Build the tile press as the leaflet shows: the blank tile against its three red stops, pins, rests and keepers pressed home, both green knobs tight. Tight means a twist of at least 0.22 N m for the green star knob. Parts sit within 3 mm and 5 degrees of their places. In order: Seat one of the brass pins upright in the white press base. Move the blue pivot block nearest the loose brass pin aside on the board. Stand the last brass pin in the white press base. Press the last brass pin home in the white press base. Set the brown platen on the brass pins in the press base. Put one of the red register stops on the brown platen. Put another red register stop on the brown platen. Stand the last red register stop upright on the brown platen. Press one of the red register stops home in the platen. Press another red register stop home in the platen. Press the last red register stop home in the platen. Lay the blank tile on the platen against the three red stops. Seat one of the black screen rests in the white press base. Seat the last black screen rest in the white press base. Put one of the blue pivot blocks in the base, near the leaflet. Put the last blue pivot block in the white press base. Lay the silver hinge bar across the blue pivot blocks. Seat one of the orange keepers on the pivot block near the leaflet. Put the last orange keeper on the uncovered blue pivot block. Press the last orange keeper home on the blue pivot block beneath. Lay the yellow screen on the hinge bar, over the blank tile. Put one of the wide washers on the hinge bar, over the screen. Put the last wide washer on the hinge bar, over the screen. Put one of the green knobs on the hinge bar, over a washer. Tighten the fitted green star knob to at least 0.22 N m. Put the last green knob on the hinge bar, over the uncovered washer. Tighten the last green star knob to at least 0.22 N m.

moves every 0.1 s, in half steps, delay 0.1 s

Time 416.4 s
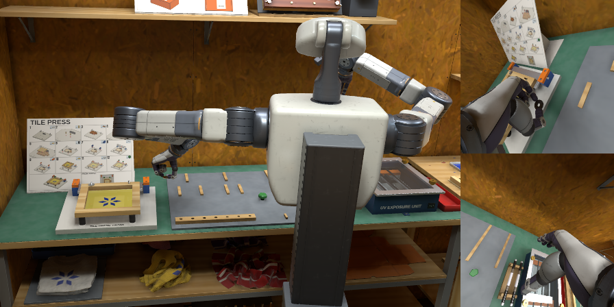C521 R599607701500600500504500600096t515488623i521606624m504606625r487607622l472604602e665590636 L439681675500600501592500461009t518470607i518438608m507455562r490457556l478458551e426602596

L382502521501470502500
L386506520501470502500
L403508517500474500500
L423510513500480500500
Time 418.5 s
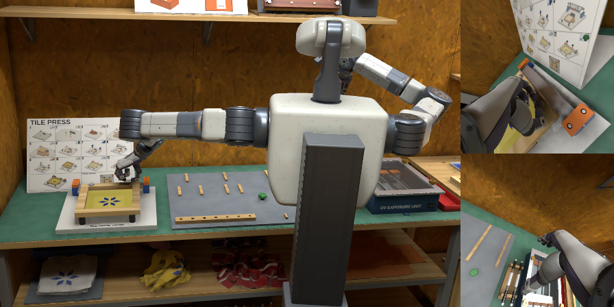C521 R599607701500600500504500600096t515488623i521606624m504606625r487607622l472604602e665590636 L405690681500600500600500490008t517470607i518437608m507455562r490457556l478458551e429606603

L500504500t500501500i500499500
Lt500504500i500497500
L500496500t500506502i499494500
L500496500t500507501i499492500m500501505r500502504l500502504
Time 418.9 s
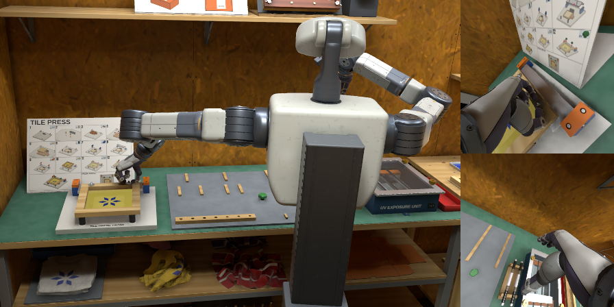C521 R599607701500600500504500600096t515488623i521606624m504606625r487607622l472604602e665590636 L405691681500600500600500490010t517471607i518437608m507455562r490457556l478458551e430607603

L500496500t499504500m500502507l500501503
Lt499502499m500501508r500502507l501502506
Lm500500506r500500504l500500503
Lt500500499m499500505r500500502l500500503
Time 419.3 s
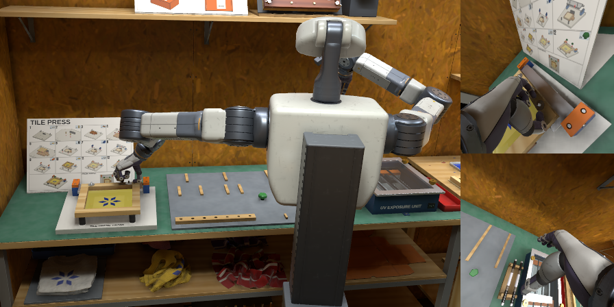C521 R599607701500600500504500600096t515488623i521606624m504606625r487607622l472604602e665590636 L405691681500600500600500490019t517477607i517429608m507457569r490459560l478460554e429607603

Lr500500502l500500502
Lm500500502
L500494500r500500502
L500482500r500500502l501500501
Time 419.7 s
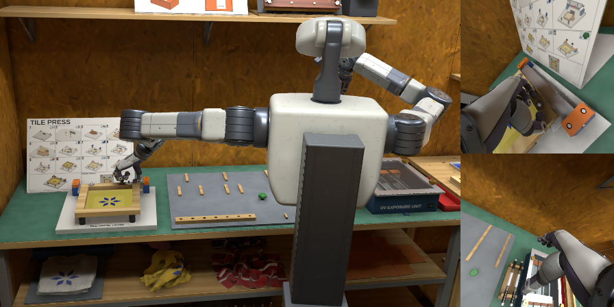C521 R599607701500600500504500600096t515488623i521606624m504606625r487607622l472604602e665590636 L405691681500600500600500490019t517477606i517429608m506457574r490459564l478460558e429607603

L503474501500502500500
L504474500500508500500r500501501
L509478500500512500500l500501501
L509484500500512500500
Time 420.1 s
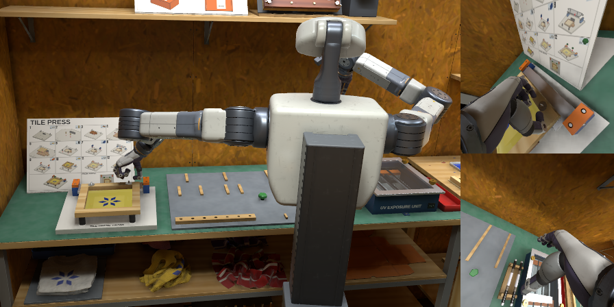C521 R599607701500600500504500600096t515488623i521606624m504606625r487607622l472604602e665590636 L405687681500600500599500488020t517477606i517429608m506457574r490459566l479460559e429605601

L510490502
hold
hold
hold
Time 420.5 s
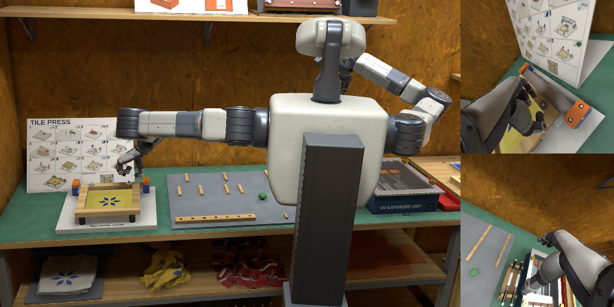C521 R599607701500600500504500600096t515488623i521606624m504606625r487607622l472604602e665590636 L407684681500600500599500483020t517477606i517429608m506457574r490460566l479461560e428604599

hold
Lt501502504i500497505m499500504
Lt501510514i501486515m499496522
Lt502523517i501474516m498475542
Lt498530512i504471509m500451544
